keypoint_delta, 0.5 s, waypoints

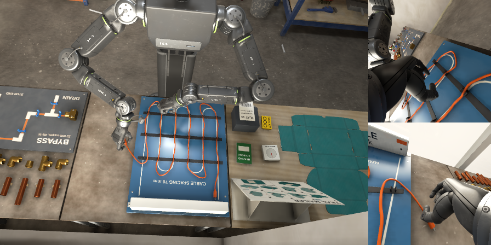R -173 1085 430, 22 97 -14, -56 0 -83, 12, tips 15 22 91, 14 57 92, 5 36 62, -9 34 55, -18 33 50. L 4 1049 593, -3 99 -15, 98 0 -19, 13, tips 14 -21 90, 15 -58 91, 5 -36 62, -8 -34 55, -18 -33 50. Base. Camera 1137, 8 89 46, 100 -9 0

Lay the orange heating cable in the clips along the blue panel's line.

R502509498498501495503500503t500500500i500500500m500500499r500500501l501500499 L409528503497499490490499500t500500499i499499500m500500500r500499499l500500500 B501501500
